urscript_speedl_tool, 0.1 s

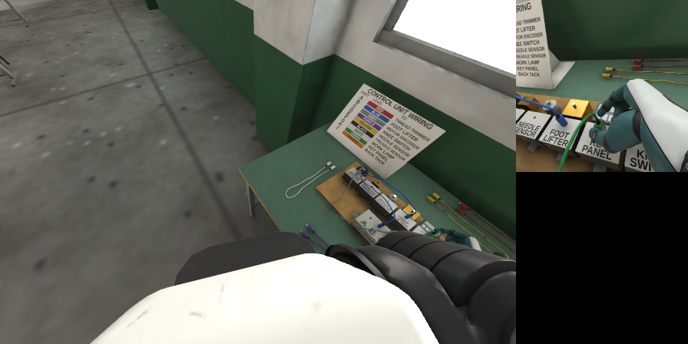R 671 679 154, -38 67 64, 85 -1 52, 10, tips 17 29 124, 16 65 125, 7 43 69, -10 41 60, -21 40 54. Base. Head -12 57. Camera 781, 0 84 54, 100 0 0

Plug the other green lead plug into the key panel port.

speedl(in_tool([0.007, 0.000, -0.005, 0.00, 0.00, 0.00]), a=5)
rq_move(226)
set_thumb([0.000, 0.000, 0.000])
set_index([0.000, 0.000, 0.000])
set_middle([0.000, 0.002, 0.009])
set_ring([0.001, -0.017, 0.016])
set_little([0.003, -0.012, 0.015])
set_base([0.000, 0.000, 0.00])
set_head([0.00, 0.00])
